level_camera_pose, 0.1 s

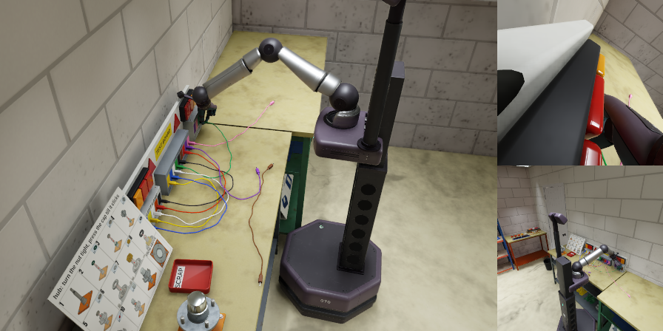R -213 1147 1793, -12 99 3, 24 0 97, 6, tips 13 36 124, 23 57 125, 3 58 124, -11 43 56, -22 42 51. Base. Camera 2070, 0 62 78, 100 0 0
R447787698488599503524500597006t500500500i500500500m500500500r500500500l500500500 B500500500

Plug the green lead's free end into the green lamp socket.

R444786699488599503524500597000t509542476i496478490m502480489
